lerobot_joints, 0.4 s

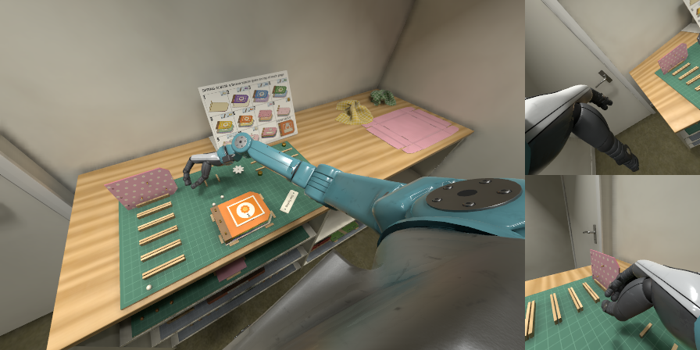R joints 46 24 -34 65 93 -52 -15, 586 -100 96, -16 70 -70, 90 40 19, 7, tips 16 36 122, 21 57 124, 4 60 124. L joints 33 84 21 121 90 -102 30, 361 417 411, 0 0 -100, -100 0 0, 96, tips 15 12 123, 21 -106 124, 4 -106 125. Torso joints 336. Base. Head -37 47. Camera 122 -48 571, 54 -41 -73, -60 -80 0
{"right_j1.pos": 46.4, "right_j2.pos": 24.5, "right_j3.pos": -34.4, "right_j4.pos": 65.1, "right_j5.pos": 93.0, "right_j6.pos": -52.2, "right_j7.pos": -14.8, "right_grip.pos": 8, "right_thumb_x.pos": 16.1, "right_thumb_y.pos": 36.1, "right_thumb_z.pos": 122.4, "right_index_x.pos": 20.7, "right_index_y.pos": 57.1, "right_index_z.pos": 123.8, "right_middle_x.pos": 4.1, "right_middle_y.pos": 59.7, "right_middle_z.pos": 124.1, "left_j1.pos": 32.7, "left_j2.pos": 84.0, "left_j3.pos": 20.9, "left_j4.pos": 121.1, "left_j5.pos": 90.4, "left_j6.pos": -102.0, "left_j7.pos": 29.6, "left_grip.pos": 100, "left_thumb_x.pos": 15.1, "left_thumb_y.pos": 12.0, "left_thumb_z.pos": 123.1, "left_index_x.pos": 21.2, "left_index_y.pos": -105.7, "left_index_z.pos": 124.2, "left_middle_x.pos": 4.1, "left_middle_y.pos": -106.2, "left_middle_z.pos": 125.3, "t1.pos": 335.8, "forward.pos": 0.0, "left.pos": 0.0, "turn_left.pos": 0.0, "pan.pos": -36.9, "tilt.pos": 47.1}

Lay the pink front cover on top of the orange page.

{"right_j1.pos": 43.9, "right_j2.pos": 22.7, "right_j3.pos": -32.4, "right_j4.pos": 65.5, "right_j5.pos": 90.7, "right_j6.pos": -43.0, "right_j7.pos": -2.0, "right_grip.pos": 17, "right_thumb_x.pos": 15.1, "right_thumb_y.pos": 31.1, "right_thumb_z.pos": 124.4, "right_index_x.pos": 20.7, "right_index_y.pos": 62.1, "right_index_z.pos": 125.8, "right_middle_x.pos": 4.1, "right_middle_y.pos": 62.7, "right_middle_z.pos": 125.1, "left_j1.pos": 32.7, "left_j2.pos": 84.0, "left_j3.pos": 20.9, "left_j4.pos": 121.1, "left_j5.pos": 90.4, "left_j6.pos": -102.1, "left_j7.pos": 29.6, "left_grip.pos": 100, "left_thumb_x.pos": 15.1, "left_thumb_y.pos": 12.0, "left_thumb_z.pos": 123.1, "left_index_x.pos": 21.2, "left_index_y.pos": -105.7, "left_index_z.pos": 124.2, "left_middle_x.pos": 4.1, "left_middle_y.pos": -106.2, "left_middle_z.pos": 125.3, "t1.pos": 335.8, "forward.pos": 0.1, "left.pos": 0.1, "turn_left.pos": 0.0, "pan.pos": -36.9, "tilt.pos": 47.1}
